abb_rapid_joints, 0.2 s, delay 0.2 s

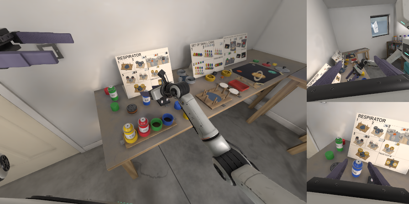R joints 41 0 -34 83 -149 58 -8, 642 91 138, 60 60 -53, 71 -70 0, 80. L joints 28 46 29 110 -58 87 -28, 405 269 451, 37 -93 -7, -93 -37 -2, 128. Torso joints 380. Base. Head 6 45. Camera 151 8 532, 71 7 -71, 10 -99 0
T_ROB_R: MoveAbsJ [40.6,-0.2,-33.9,82.5,-149.2,58.4,-7.7], vmax, fine, tool0;
T_ROB_R: g_MoveTo 79.9;
T_ROB_L: MoveAbsJ [27.8,46.5,29.3,110.4,-58.3,87.2,-28.0], vmax, fine, tool0;
T_ROB_L: g_MoveTo 128.0;
Set_torso [380.3];
Set_base [0.0,0.0,0.0];
Set_head [5.8,44.8];

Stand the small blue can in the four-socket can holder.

T_ROB_R: MoveAbsJ [41.1,-1.7,-34.8,75.5,-148.6,52.9,-10.2], vmax, fine, tool0;
